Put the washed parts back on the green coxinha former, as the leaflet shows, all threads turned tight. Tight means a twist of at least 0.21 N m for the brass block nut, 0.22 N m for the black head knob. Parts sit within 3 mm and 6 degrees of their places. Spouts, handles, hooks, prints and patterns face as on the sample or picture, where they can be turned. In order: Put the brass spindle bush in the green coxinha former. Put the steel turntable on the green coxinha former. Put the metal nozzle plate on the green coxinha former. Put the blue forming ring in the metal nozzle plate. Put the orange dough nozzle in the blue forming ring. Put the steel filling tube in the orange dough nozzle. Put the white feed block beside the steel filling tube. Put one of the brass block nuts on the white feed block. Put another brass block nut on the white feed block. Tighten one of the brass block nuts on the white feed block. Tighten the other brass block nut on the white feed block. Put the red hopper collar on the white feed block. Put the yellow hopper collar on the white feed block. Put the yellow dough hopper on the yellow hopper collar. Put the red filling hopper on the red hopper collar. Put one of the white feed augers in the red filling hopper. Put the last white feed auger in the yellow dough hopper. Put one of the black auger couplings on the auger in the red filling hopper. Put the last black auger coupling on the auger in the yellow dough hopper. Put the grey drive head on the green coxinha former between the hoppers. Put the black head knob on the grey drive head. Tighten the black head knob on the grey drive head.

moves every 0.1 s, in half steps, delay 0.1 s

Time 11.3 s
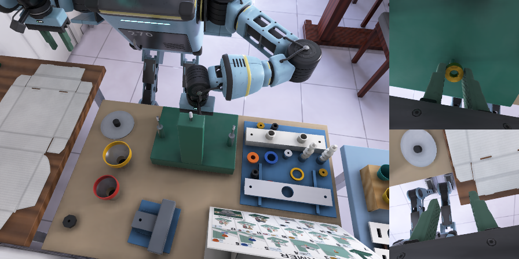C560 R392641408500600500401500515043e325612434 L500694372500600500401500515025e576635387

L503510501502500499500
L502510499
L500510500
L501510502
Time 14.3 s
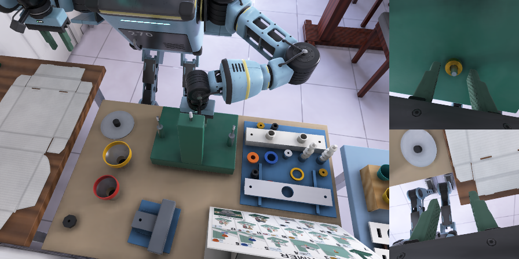C560 R392641408500600500401500515043e325612434 L500697372500600501401500514041e576637387

L427458514
L410472516e414484448
L403486519e406488449
L401492520e400494456
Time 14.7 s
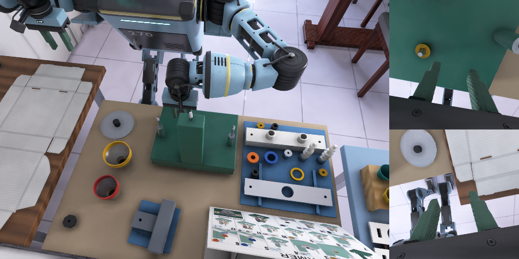C560 R392641408500600500401500515043e325612434 L484689375501600501401501515041e563634378

L400498518e399500463
L401504515e402502471
L402510517e401506478
L401512515e400508485
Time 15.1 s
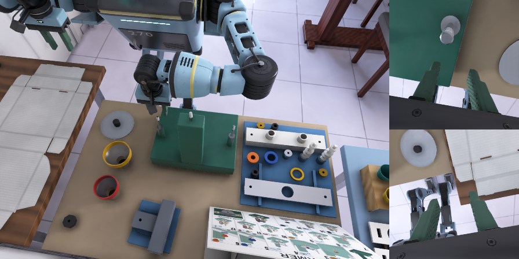C560 R392641408500600500401500515043e325612434 L463689378501600501401501515041e542633370

L401518515e399512492
L403522515e402514499
L405526514e403514506
L407528513
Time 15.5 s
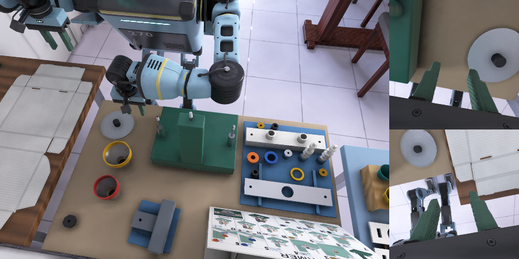C560 R392641408500600500401500515043e325612434 L442693381501600501401501515041e520635367

L411532513
L417536510
L435542508
L456544505
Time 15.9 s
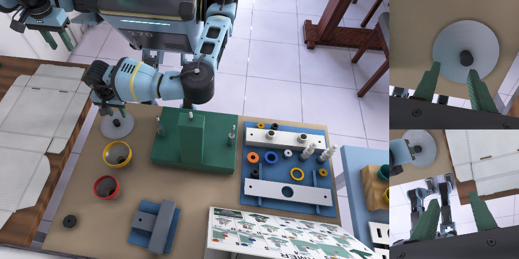C560 R392641408500600500401500515043e325613434 L423700384501600501401501515041e500640371

L479532503
L494512501
hold
hold
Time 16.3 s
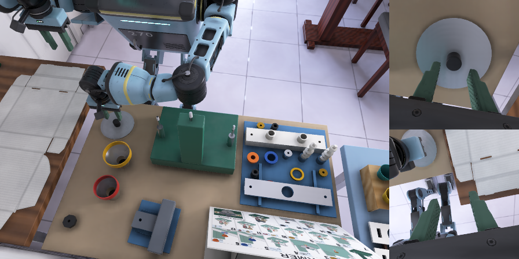C560 R392641408500600500401500515043e325613434 L419706384501600501401501515041e494644373

L499524498
L501546497e497518504
L502552499
L502540499498500501500
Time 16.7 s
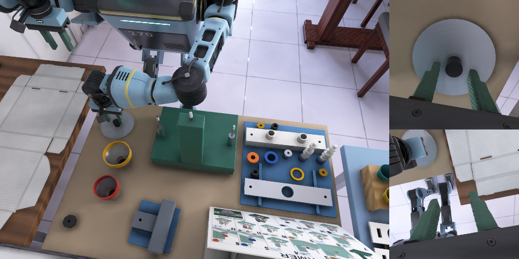C560 R392641408500600500401500515043e325613434 L419712384501600501401501515041e494646373

L500522500
L500506500
hold
hold
L500500500500500500460
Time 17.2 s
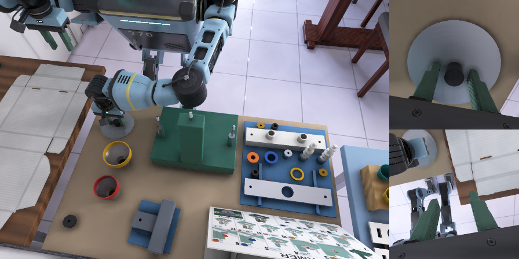C560 R392641408500600500401500515043e325613434 L419716384500600500401500515041e494648374

hold
hold
hold
L500496500
L500476500
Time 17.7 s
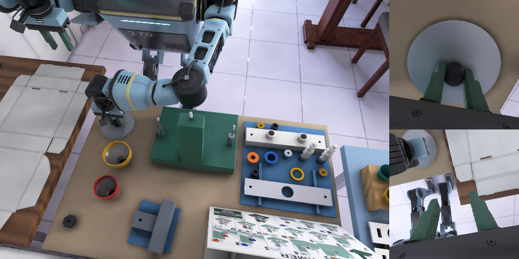C560 R392641408500600500401500515043e325613434 L419716384500600500401500515025e494648374

L504454500
L528442507
L556440516
L577446519e567464478
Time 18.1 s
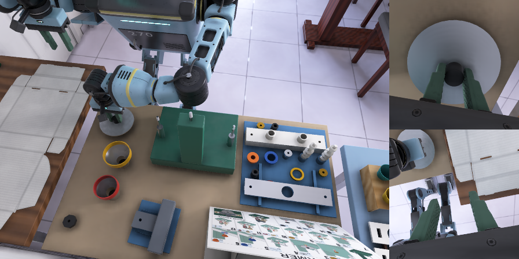C560 R392641408500600500401500515043e325613434 L421708385500600500401501515025e497645372

L591454519
L596460517
L599464513
L600466506
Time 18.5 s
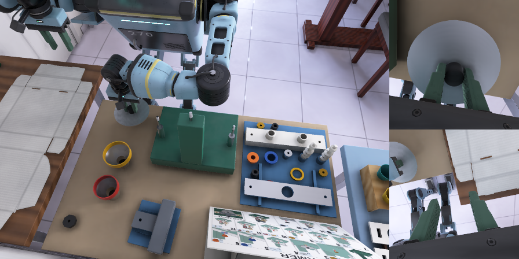C560 R392641408500600500401500515043e325612434 L440698389500600500401500515025e514638368

L602466501e602476501
L603470494e604476509
L602474487e611480516
L602480477502500499500e614486526
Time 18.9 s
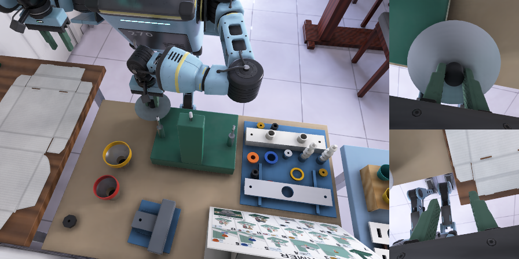C560 R392641408500600500401500515043e325612434 L461691389500600500401500515025e535634368

L600482469e612490536
L598488459e609494544
L592496452e600498548
L584504449e582502548
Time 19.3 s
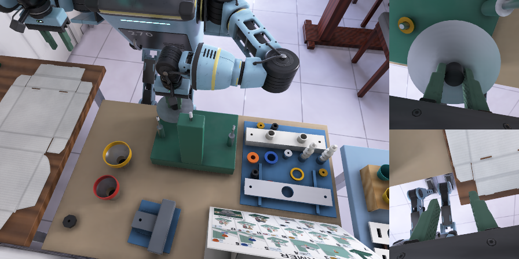C560 R392641408500600500401500515043e325612434 L482687383500600501401500515025e559632376

L575510452e570504545
L555518461
L536522472
L517516485
